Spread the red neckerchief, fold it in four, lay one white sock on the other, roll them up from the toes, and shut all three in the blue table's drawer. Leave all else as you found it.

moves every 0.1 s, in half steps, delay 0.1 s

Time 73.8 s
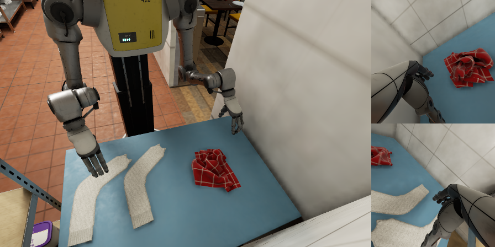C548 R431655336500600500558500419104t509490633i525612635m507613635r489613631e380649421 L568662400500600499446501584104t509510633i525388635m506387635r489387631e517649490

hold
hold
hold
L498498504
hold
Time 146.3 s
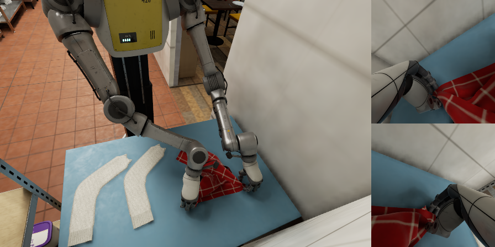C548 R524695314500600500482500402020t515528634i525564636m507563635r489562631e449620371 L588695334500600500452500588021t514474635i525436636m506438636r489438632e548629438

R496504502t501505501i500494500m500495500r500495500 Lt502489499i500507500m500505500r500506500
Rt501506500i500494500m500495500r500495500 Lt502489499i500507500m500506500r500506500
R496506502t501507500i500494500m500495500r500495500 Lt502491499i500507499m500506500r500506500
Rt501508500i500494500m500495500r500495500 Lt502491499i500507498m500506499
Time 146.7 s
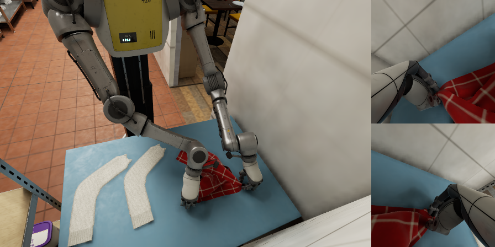C548 R524695314500600500482500402009t515532635i525557636m507557636r489556632e449620371 L588695334500600500452500588007t515468635i525444636m506445636r489446632e548629437

Rt501507500i500494499m500494500r500495500 Lt502491499
Rt501508500
Rt501505499i499498499m500499499 Lt501492499i500501500
Rt502512497i498495498m500497498 Lt501492499m500501500
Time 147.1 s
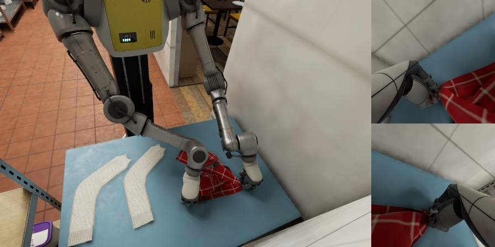C548 R524695314500600500482500402001t516536635i525553635m507553636r489551632e449620371 L588695334500600500452500588000t516462635i525448635m506448635r489448632e548629437

Rt502518494i497491496m499495497 Lt501492499
Rt502520493i497489496m499493497 Lt501492500
Rt502520494 L498508502500500500500t502491499
Rt502519494 L498508502t502490499
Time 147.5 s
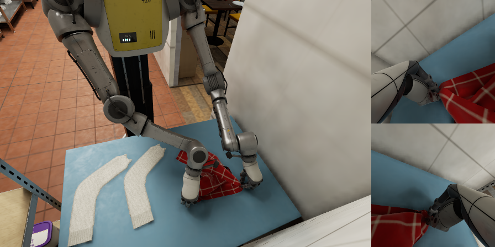C548 R524695314500600500482500402000t516537635i525552635m506553636r489551632e449620371 L588695334500600500452500588000t517460636i525447635m506449635r489448632e548629438

R496506500t502519494 L498508500t502490498m500501500
R496504500t502520493 L498506500t502484495i498505498m500503499
Rt502520493 Lt503478492i497509497m500505498
Rt502520493 Lt503478492i497510496
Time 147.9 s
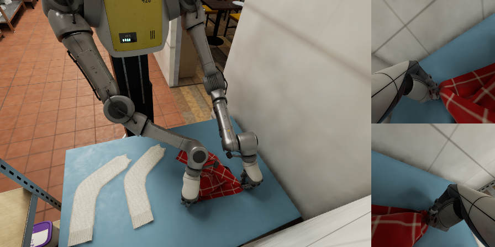C548 R524695314500600500482500402000t516537635i525552635m506553636r489551632e449620371 L588695334500600500452500588000t517457636i525446636m507450635r489448632e548629438

Rt502520493 Lt503479492
Rt502520493 Lt502479493
Rt502520493 Lt502480493
Rt502520493 Lt502480493
R496500500500498500500t502520493 L498500502t502480493
R496476498500486500500t502520493 L502478502t502480493
R496448494500476500500t502519493 L506448502t502480493
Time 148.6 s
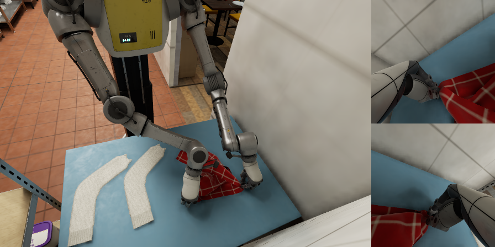C548 R524695314500600500483500401000t516537635i525552635m506553636r489551632e447621370 L588695334500600500452500588000t517456636i525446636m507450635r489448632e549629438

R493430492500470500500t502519494 L506426502t502480493
R492430495500470500500t502519494e451490455 L502426504t502480493
R494452496500480500500t502519494 L500452504t502481493
Rt502519493 Lt502482493
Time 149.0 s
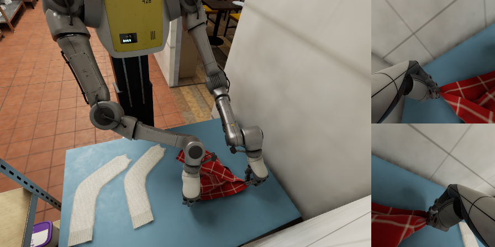C548 R523682312500600499503499400000t516538635i525552635m506553636r489551632e437620362 L590682334500600500452500588000t518455635i526445636m507450635r489448632e552628441

R500498500502498500500t502519493 Lt502482493
Rt502519494 Lt502482493
Rt502519494 Lt502482493
R496494502t502519494 L496494502t502482493
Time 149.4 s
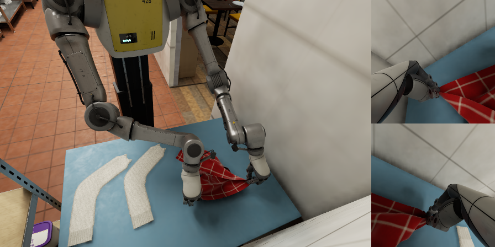C548 R524681312500600500505500400000t516538635i525552635m506552636r489551632e437620361 L590681334500600500452500588000t518454635i526445636m507450635r489448632e553628441

R500476500496492498500t502519494 L502474502498500498500t502482493
R506450496494482496500t502519494 L510450501494500496500t502482493
R510426493490474497500t502519493 L518424501492500495500t502482493
R512410493490470497500t502519493 L522410500490498495500t502482493
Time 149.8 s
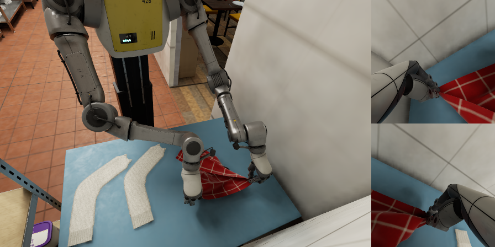C548 R525675311501600497513497401000t516538635i525552635m506552636r489551632e433619358 L592675334502600497452503588000t518454635i526445636m507450635r489448632e555628443

R514402493488468497500t502519494e477466457 L526402500490498495500t502482493e532480506
R515400491488466497500t502519494e477460454 L524400498489498493500t502482493e532476504
R513400489488466497500t502519494e477458455 L522398496489498493500t502483493
R511400489488466497500t502519494e477456457 L520398497488500495500t502482493
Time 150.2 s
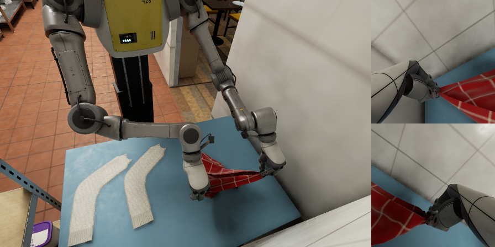C548 R529655309505599488535487407000t516538635i525552635m506552636r489551632e427611349 L598655333507599490451512587000t518454635i526445636m507450635r489448632e561624444

R509398487490470495500t502519494e481456461 L518398497490500495500t502482493
R509394487491474493500t502519494e485454463 L516394495490500495500t502482493
R509392487491478493500t502519494e490452465 L514392493490498495500t502482493
R507394487491480493500t502519493e492450466 L511392491490498495500t502482493
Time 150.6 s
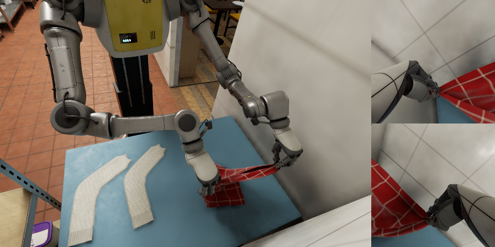C548 R532631306512597481554478419000t516538635i525552635m506552636r489551632e423602341 L602631331511598481452522585000t518454635i526445636m507450635r489448632e566619443

R507392485491480493500t502519493e492450468 L511394489491498493500t502482493
R505392484491480493500t502519493e492448470 L509394489491500493500t502482493
R505398486493482492500t502519494e492448472 L507396491492500495500t502482493
R503404488493482492500t502519494 L507400491492498495500t502483493
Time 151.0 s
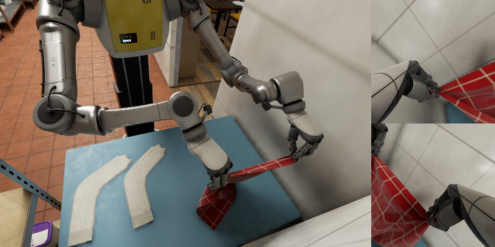C548 R534609302520595478563470429000t516538635i525552635m506552636r489551632e421592335 L605609329515596475452530583000t518454635i526445636m507450635r489448632e571611439

R503418490494484494500t502519494 L506420494492498497500t502482493
R502436494494488496500t502519494 L504436496494500496500t502483493
R500462496t502519493 L502462498t502483493
Rt502519493 L500482500t502483493
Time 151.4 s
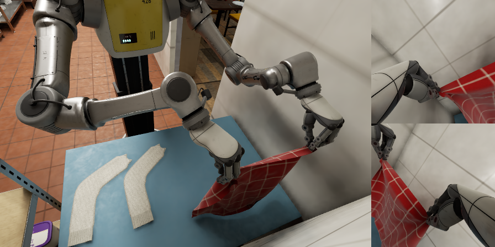C548 R535596300525594476568466436000t516539635i525553635m506552636r489551632e420585332 L607596327518594471453534581000t518454635i526445636m507450635r489448632e573606435

Rt502519493 L498496502t502483494
Rt502519494 Lt502483494
Rt502519494 Lt502483494
R496498502t502519494 Lt502483493
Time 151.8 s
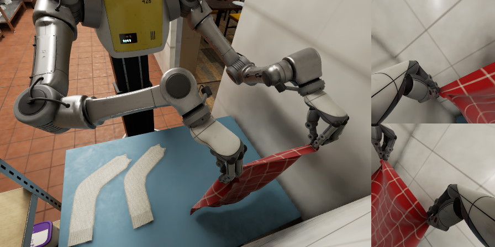C548 R535596300525594476568466435000t516539635i525553635m506552636r489551632e420585332 L607596327518594471453534581000t518453635i526445636m507450635r489448632e573606435

Rt502519493 Lt502483493
R496498502t502519493 L496498502t502483493
Rt502519493 Lt502483493
R496498502t502519494 Lt502483493
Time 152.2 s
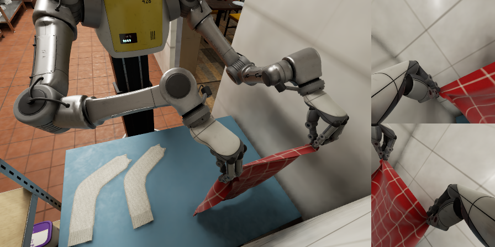C548 R535596300525594476568466435000t517539635i525553635m506552636r489551632e420585332 L607596327518594471453534581000t518453635i526445636m507450635r489448632e573606435

Rt502519494 Lt502483494
Rt502519494 Lt502483494
R496498502t502519493 Lt502483494
Rt502519493 Lt502483493
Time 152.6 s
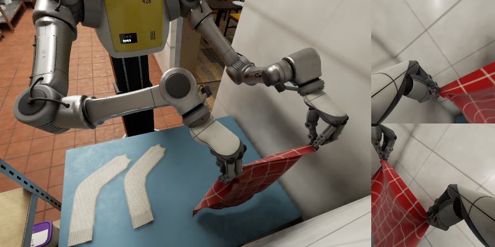C548 R535596300525594476568466435000t517539635i525553635m506552636r489551632e420585332 L607596327518594471453534581000t518453635i526445636m507450635r489448632e573606435

Rt502519493 Lt502483493
Rt502519493 Lt502483493
Rt502519494 Lt502483493
Rt502519494 Lt502483493
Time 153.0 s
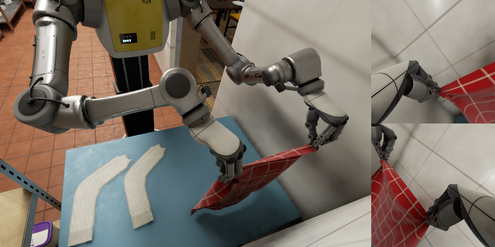C548 R535596300525594476568466435000t517539635i525553635m506552636r489551632e420585332 L607596327518594471453534581000t518453635i526445636m507450635r489448632e573606435

Rt502519494 Lt502483493
Rt502518493 Lt502483494
Rt502519493 Lt502483494
Rt502519493 Lt502483494
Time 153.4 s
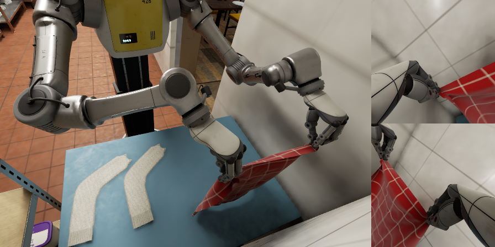C548 R535596300525594476568466435000t517539635i525553635m506552636r489551632e420585332 L607596327518594471453534581000t518453635i526445636m507450635r489448632e573606435

Rt502518494 Lt502483493
Rt502518494 Lt502483493
Rt502518494 Lt502483493
Rt502518494 Lt502483493
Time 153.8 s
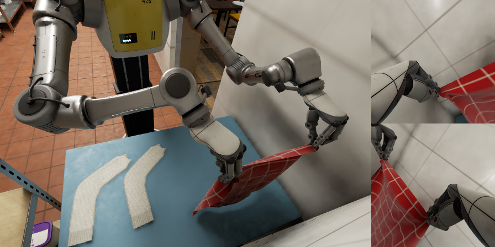C548 R535596300525594476568466435000t517539635i525553635m506552636r489551632e420585332 L607596327518594471453534581000t518453635i526445636m507450635r489448632e573606435

Rt502518494 Lt502483493
Rt502518494 Lt502483493
Rt502518494 Lt502483494
Rt502518494 Lt502483494
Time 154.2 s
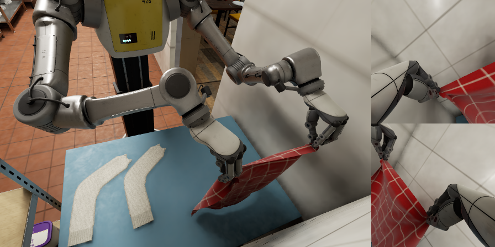C548 R535596300525594476568466435000t517539635i525553635m506552636r489551632e420585332 L607596327518594471453534581000t518453635i526445636m507450635r489448632e573606435

Rt502518494 Lt502483494
Rt502518494 Lt502483493
Rt502518494 Lt502483493
Rt502518494 Lt502483493
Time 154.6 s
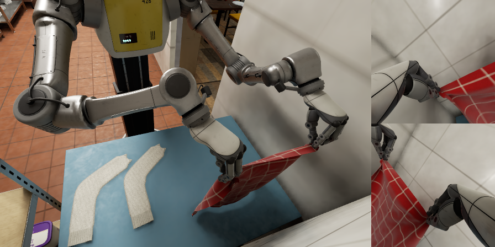C548 R535596300525594476568466435000t517539635i525553635m506552636r489551632e420585332 L607596327518594471453534581000t518453635i526445636m507450635r489448632e573606435

Rt502518494 Lt502483493
Rt502518494 Lt502483493
Rt502518494 Lt502483493
Rt502518494 Lt502483494
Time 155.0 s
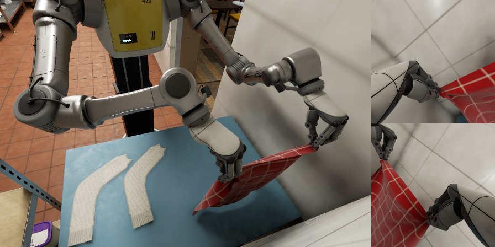C548 R535596300525594476568466435000t517539635i525553635m506552636r489551632e420585332 L607596327518594471453534581000t518453635i526445636m507450635r489448632e573606435

Rt502518494 Lt502483494
Rt502518494 Lt502483494
Rt502518494 Lt502483493
Rt502518494 Lt502483493
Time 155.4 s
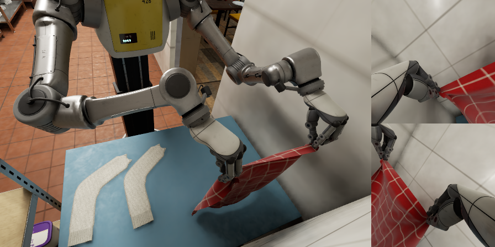C548 R535596300525594476568466435000t517539635i525553635m506552636r489551632e420585332 L607596327518594471453534581000t518453635i526445636m507450635r489448632e573606435

Rt502518494 Lt502483493
Rt502518494 Lt502483493
Rt502518494 Lt502483493
Rt502518494 Lt502483493
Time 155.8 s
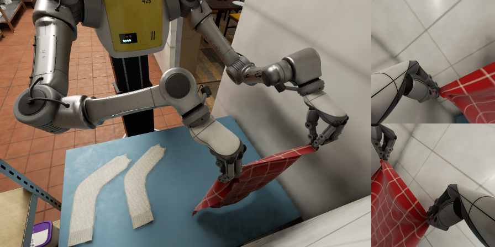C548 R535596300525594476568466435000t517539635i525553635m506552636r489551632e420585332 L607596327518594471453534581000t518453635i526445636m507450635r489448632e573606435

R498498502t502518494 L498498504t502483494
R509514515500498498500t502518494 L509512515498496498500t502483494
R524532532498498498500t502518494 L520532531496494498500t502483494
R517546549498500498500t502518494 L513546549t502483493
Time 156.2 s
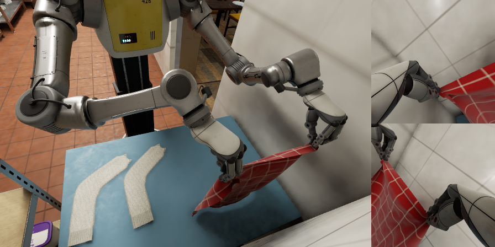C548 R537599303526594476568465436000t517539635i525553635m506552636r489551632e422588333 L609599330519594470451535580000t518453635i526445636m507450635r489448632e573609438

R496546562t502518494 L494548563498496500500t502483493
R473548570t502518494e479542515 L473546570t502483493
R459544573t502518494 L459544571502498500500t502483493
R455544571502500502500t502518494 L455544569t502483493
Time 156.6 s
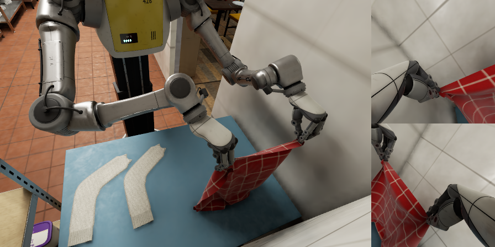C548 R533610319526593475568464436000t517539635i525553635m506552636r489551632e419597337 L604610345520593470450536579000t518453635i526445636m507450635r489448632e570619452

R457548569t502518494 L457548569504500502500t502483493
R465558571t502518494 L465556571t502483494
R469566572t502518494e478550530 L469566574t502483494
R473574574t502518494e480552533 L471574574t502483494
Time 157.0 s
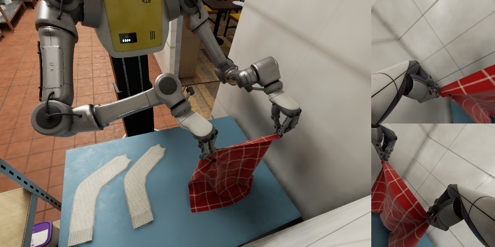C548 R527621331525594476568465436000t517539635i525553635m506552636r489551632e413607342 L598621358519594471449535579000t518453635i526445636m507450635r489448632e565628467

R473578576t502518494e481554539 L473580576t502483493
R475580574t502518494e483556543 L475582574t502483493
R475580574t502518494e481554545 L475580574t502483493
R475582574t502518494e481554547 L477582574t502483493
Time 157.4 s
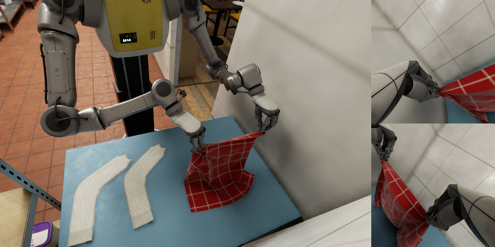C548 R522638346525594476568465436000t517539635i525553635m506552636r489551632e409619351 L593638373519594471449535579000t518453635i526445636m507450635r489448632e555636486

R475582574t502518494e482550551 L477582574t502483493
R477582572t502518494e480548552 L477582572t502483493
R475582572t502518494e480544554 L475580574t502483493
R475580574t502518494e482542553 L475580574t502483494
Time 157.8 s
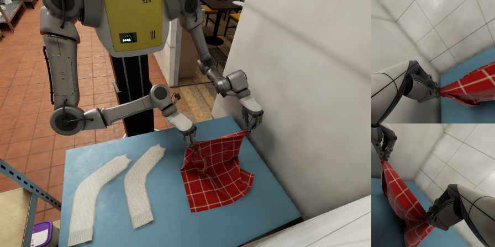C548 R518655361525594476568465436000t517539635i525553635m506552636r489551632e405629362 L589655388519594471449534579000t518453635i526445636m507450635r489448632e543640504

R475578574t502518494e482540553 L477578574t502483494
R479572570t502518494e484536551 L479570572498502500500t502483494
R481562566498500498500t502518494e485530547 L481562568496502498500t502483493
R481554566498500496500t502518494e485526545 L482556565496502496500t502483493
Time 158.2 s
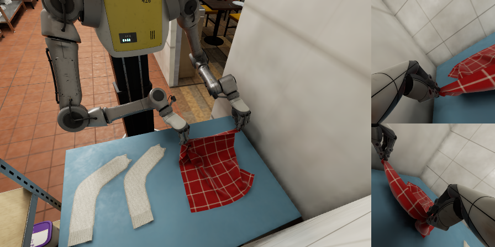C548 R514670376525593475568464436000t517539635i525553635m506552636r489551632e401637373 L585669403519593470450536579000t518453635i526445636m507450635r489448632e530639519

R481552566498500494500t502518494e485526545 L480552564496502496500t502483493
R481552566496500494500t502518494e487524547 L481548566496504496500t502483493
R480550564496500496500t502518494 L482548563496504496500t502483493
R484546551496498496500t502518494 L486546553494502496500t502483493
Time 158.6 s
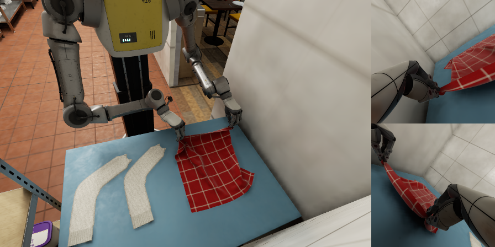C548 R510680389528592472567460437000t517539635i525553635m506552636r489551632e399642383 L581680416521592466453539579000t518453635i526445636m507450635r489448632e520637530

R489544537t502518494 L489546537t502483494
R491544521498500498500t502518494 L491544521498500498500t502483494
R495544510500500498500t502518494e501504510 L495542510498500498500t502483494
R496530504500500498500t502518494 L496530506t502483493
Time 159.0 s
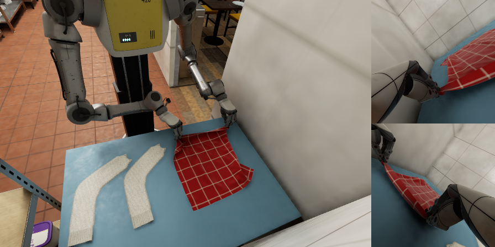C548 R509691394530591471566458438000t517539635i525553635m506552636r489551632e398644388 L580691421522591464454542578000t518453635i526444636m507450635r489448632e513637531

Rt502518494 Lt502483493
R496500502t502518494 Lt502483493
Rt502518494 Lt502483493
Rt502518494 Lt502483493
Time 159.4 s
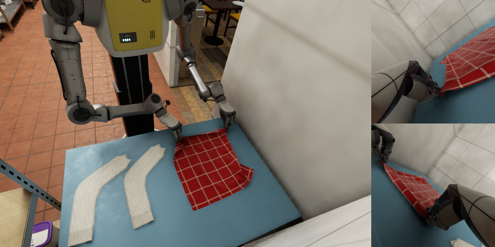C548 R509692395530591471566458438000t517539635i525553635m506552636r489551632e398644388 L580691421522591464454542578000t518453635i526445636m507450635r489448632e512638530

Rt502518494i497490496 Lt502484494
R498496500t501510496i499498499m500502499r500507501 Lt500493496i498504498m500496499r499494501
Rt499495499i501514501m500516500r500518501 L498496500t498510500i500488501m501483501r500486501
R498494500t497484499i501522501m500521500r500526500 L498494502t497520500i501479499m501475501r500472502
Rt497481500i501525499m500523500 L498494502t496526501i499480500m500475503r500482499
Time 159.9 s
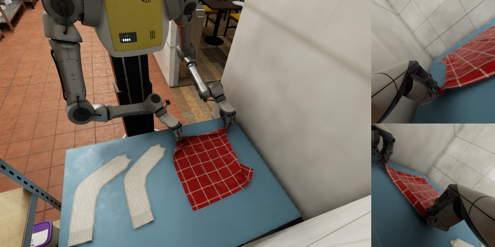C548 R509691394530591471566458438021t515531634i525568636m506569635r489572632e398644388 L580691421522591464454542578019t516466634i526431636m508430636r489428634e512638531

R498496502t498487500i500516499r500512499 L498494502t497517500i499486499m499486500
R498494502 L498492500t499507499r500496498
R498480502506502506500 L498480500508500505500
R496466500513504513500 L498466502517500509500
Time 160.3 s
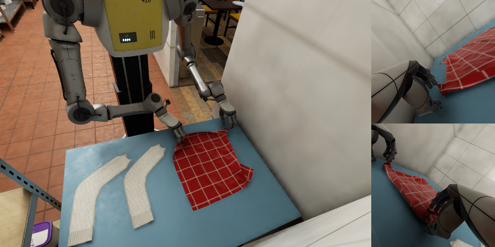C548 R509689395529592472566460437040t514523634i525579635m506579635r489579631e398644388 L580689422521592466453540579040t514477634i525421635m507421636r489422631e514637532

R496454498519508519500e514500499 L498452500523500512500
R492450497521510521500e520500499 L496450500525500516500
R485450489521514521500m500499500e520502503 L498450496525500516500
R479456479521520519500e519502507 L497454492525498516500
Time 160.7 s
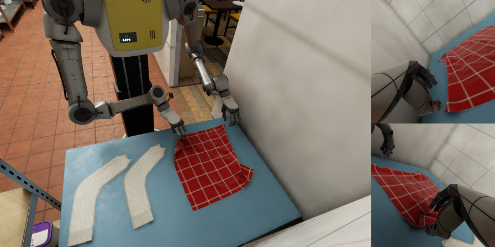C548 R507680394515598485566479428041t514522634i525579635m506579635r489580631e401644388 L580680422511598481450522584040t514477634i525421635m507421636r489421631e530631534

R476460476519522517500 L497458490523496514500
R478462477517520517500 L495460490521496513500
R481466481515516513500 L497466492519498511500
R485474485511512511500 L498472496515500509500
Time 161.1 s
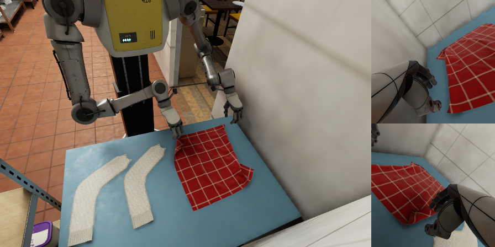C548 R502672389502600498556497417040t514522634i525579635m506578635r489580631e404645390 L579672421501600498446503584040t514477634i525421635m507421636r489421631e543628529

R489486493506508506500 L498484498
R496494498
hold
hold
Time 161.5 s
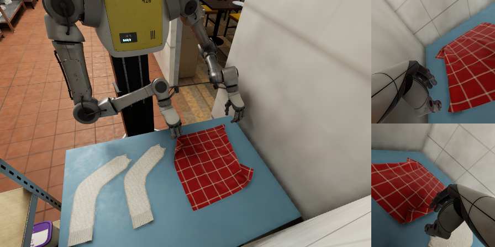C548 R501671389501600500554500416040t514522634i525579635m506578635r489580631e405645390 L579671421500600500447500585040t514477634i525421635m507421636r489421631e547627528

hold
hold
R498498498
R498500498 L498498500
hold
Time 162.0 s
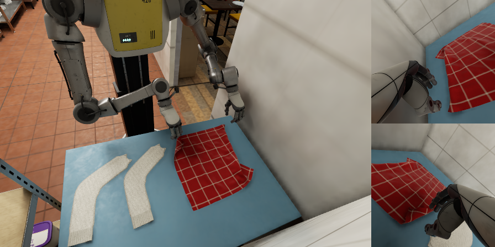C548 R501671389500600500554500416040t514522634i525579635m506578635r489580631e405645390 L579671421500600500447500585040t514477634i525421635m507421636r489421631e547627528

L498498500
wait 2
R502500502496496498500t499496500i500504500m500505500r500504500 L506498476496498496500t499504501i500497500m500496500r500496500
R504502502494490494500i500505500r500505500 L514498447492498495500t499505501i500495500m500495500r500495500
R508504499491486493500t499496500r500504500 L521498424487500491500t499504500i500496500
